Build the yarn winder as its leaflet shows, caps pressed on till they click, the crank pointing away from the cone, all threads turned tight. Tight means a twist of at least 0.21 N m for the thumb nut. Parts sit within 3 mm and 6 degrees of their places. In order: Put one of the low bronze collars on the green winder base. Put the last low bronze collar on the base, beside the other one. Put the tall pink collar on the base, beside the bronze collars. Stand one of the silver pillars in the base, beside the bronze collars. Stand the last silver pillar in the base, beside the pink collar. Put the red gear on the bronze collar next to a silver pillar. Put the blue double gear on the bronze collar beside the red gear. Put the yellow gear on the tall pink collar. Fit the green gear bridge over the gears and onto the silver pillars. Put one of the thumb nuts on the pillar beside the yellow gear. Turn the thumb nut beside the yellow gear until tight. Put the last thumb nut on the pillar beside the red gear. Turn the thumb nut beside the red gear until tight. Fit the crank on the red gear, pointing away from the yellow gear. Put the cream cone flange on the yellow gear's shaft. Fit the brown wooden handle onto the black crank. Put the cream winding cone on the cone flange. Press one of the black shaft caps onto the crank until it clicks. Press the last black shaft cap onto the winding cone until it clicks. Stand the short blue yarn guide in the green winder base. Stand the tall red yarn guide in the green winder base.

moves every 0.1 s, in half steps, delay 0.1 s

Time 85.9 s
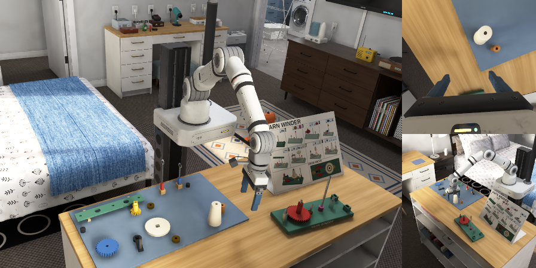C528 R552703518492600498471499596093e532602597

R382498462497472507500
R382500462499470506500
R384504462497470507500
R384506462497472507500
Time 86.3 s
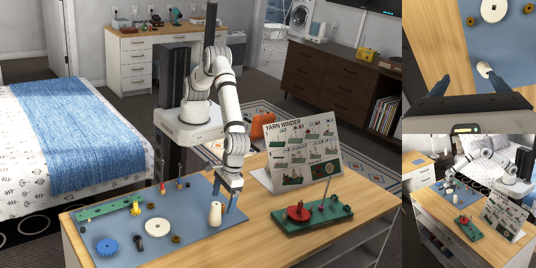C528 R528703510489599495452499588093e522601594

R384506462497472505500
R382506462497472505500
R382510462495470505500
R384514462495470505500
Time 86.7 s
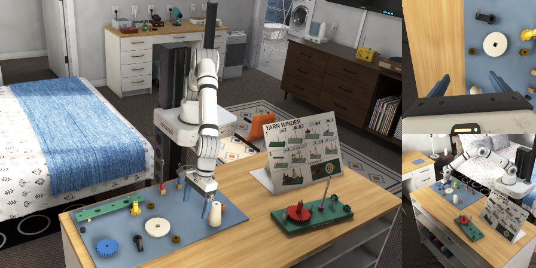C528 R505705503488599490436499577093e511604591

R386516462495472505500
R384518462495472505500
R385520464495472505500
R387522464495472505500
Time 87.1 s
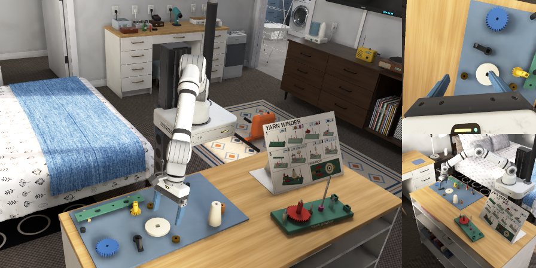C528 R482708495488598485422500562093e499609587

R386522462494472503500
R388522461494472503500
R387522464494472503500
R391524465494476503500
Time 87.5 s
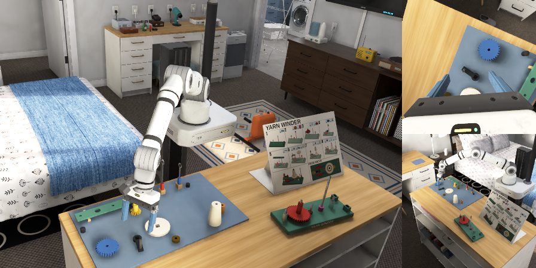C528 R459713487490597479411500545093e487620584

R404530469496484503500
R423536476498490502500
R455538485
R479534493
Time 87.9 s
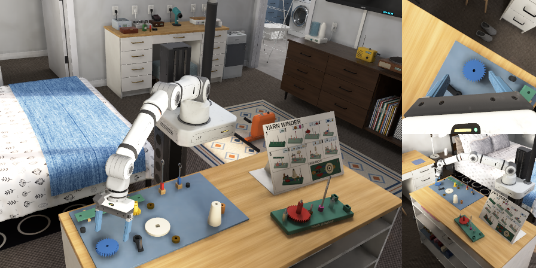C528 R441719482491597477406500535093e476636581

R496522499
hold
hold
hold
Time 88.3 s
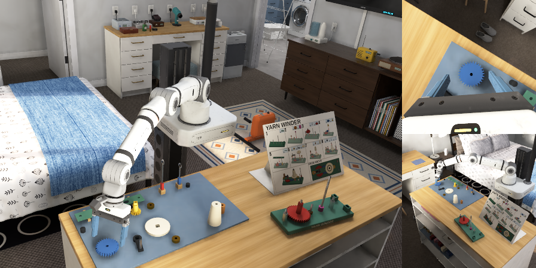C528 R440723481491597476406500535093e474641580

hold
R494512501
R490526504
R490542504
R496544501
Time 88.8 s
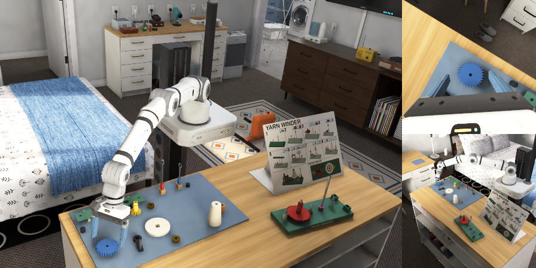C528 R439725482491597476406500535093e474643580

R500538500
R500522500
R500508500
hold
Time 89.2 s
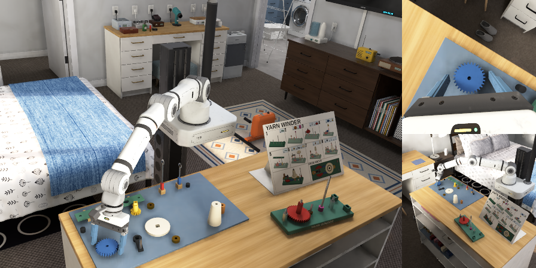C528 R438733482491597476406500535093e473648579

hold
R500500500
hold
R500500500500500500460
R500500500500500500460
R500500500500500500460
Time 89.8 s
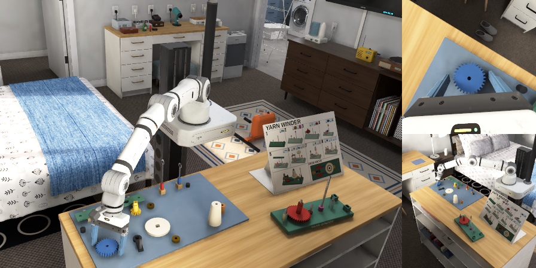C528 R438733482491597476406500535092e473648579

R500500500500500500460
R500498500500500500460
R498498500500500500490
R498498500500500500490
R500500502500500500490
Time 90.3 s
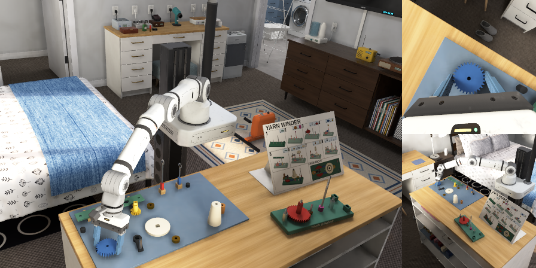C528 R438733482491597476406500535073e473648579

hold
hold
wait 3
R500488500
R500476500
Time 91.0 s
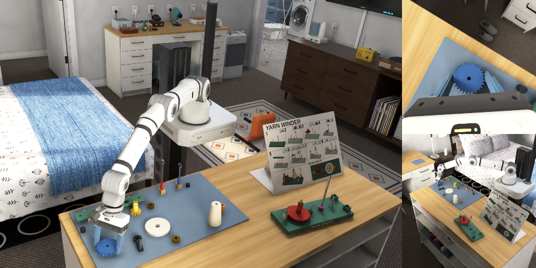C528 R438733482491597476406500535073e473648579

R502458500
R511446504500498500500
R532434509500494500500
R555430517500490500500
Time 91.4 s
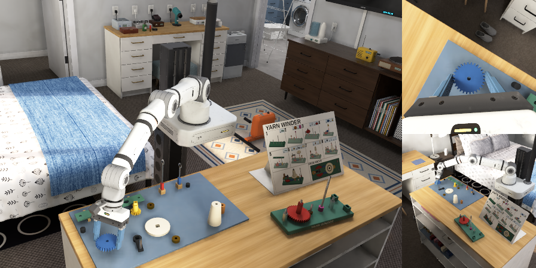C528 R439726482491597476406500535073e474642580

R583440525500480500500
R600458532500472500500
R611472535502466500500
R611474535502462500500
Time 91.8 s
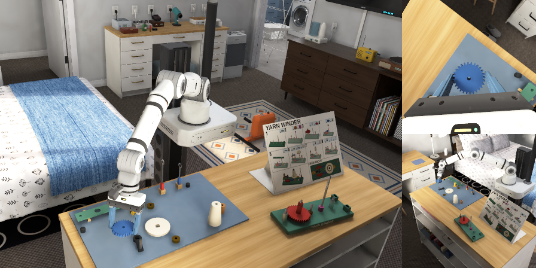C528 R454715486494596474403500523073e481623584

R611474535502458498500
R611474537500458498500
R611476537500460500500
R613478536502460500500
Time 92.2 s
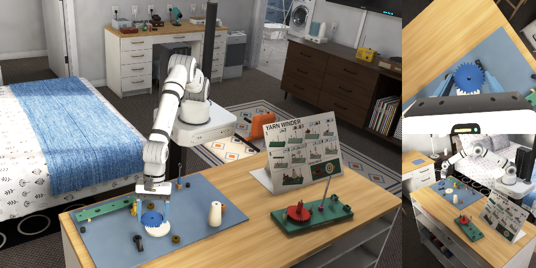C528 R476710493501597474400500495073e491609589

R613478534502458500500
R611480537500458500500
R611480537500460500500
R613482536502460498500
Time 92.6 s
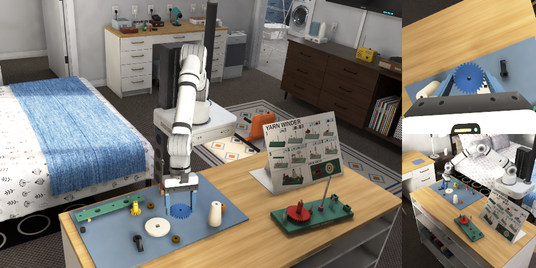C528 R499705501508597476406499467073e500600594

R613484536502460498500
R613486536500458500500
R614486538500458500500
R614488538500460500500
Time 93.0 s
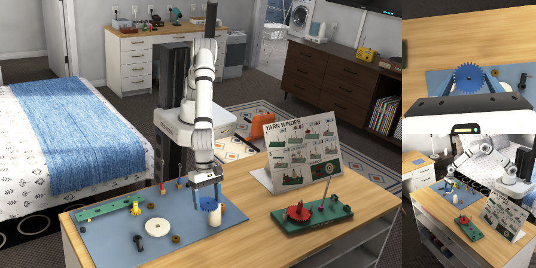C528 R522702508515597479419500442073e510595598

R612490539502460498500
R612492539502458500500
R614494538500458500500
R614494538500460500500
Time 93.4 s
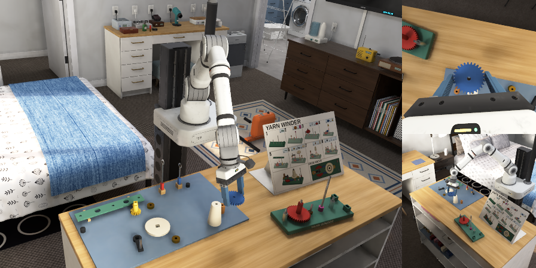C528 R545700516520597485439500421073e519593601

R612498539500460498500
R612498539500460498500
R612502539500460498500
R612502539500458500500
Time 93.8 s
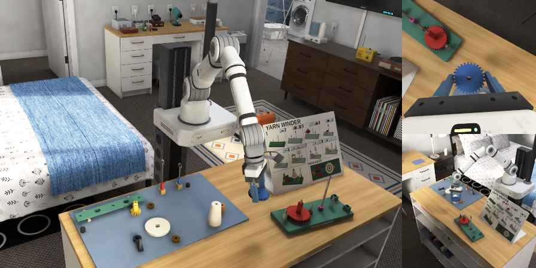C528 R567700523524597491464500407073e529594603

R612506539500458500500
R612506539500460500500
R612506541502460500500
R610504541500460500500
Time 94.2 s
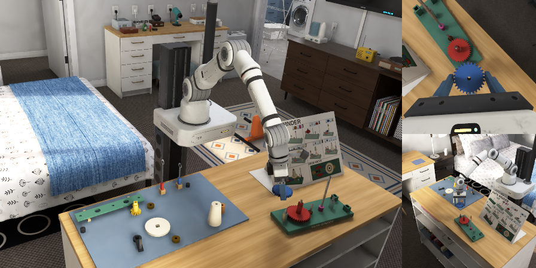C528 R590701531525597498492500400073e540598604

R610506539500462498500
R607512537500468498500
R592530532500476498500
R571548525500484500500
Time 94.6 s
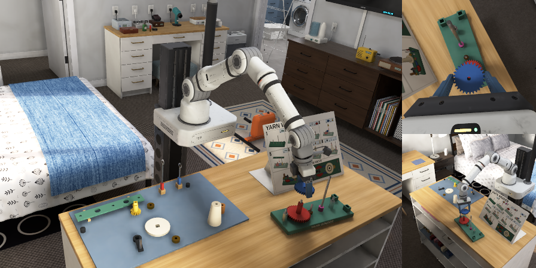C528 R612702538525597505518500402073e552604605

R541554516
R519546507500498498500
R506532501
R500520502
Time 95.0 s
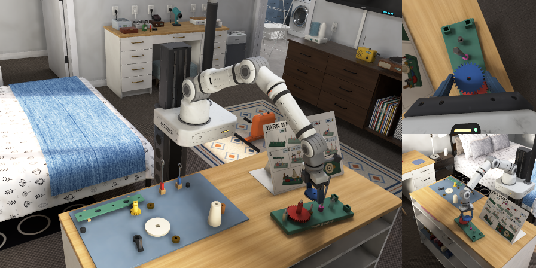C528 R623712542525597507525500403073e559612604

R500508500500500500500
hold
hold
hold
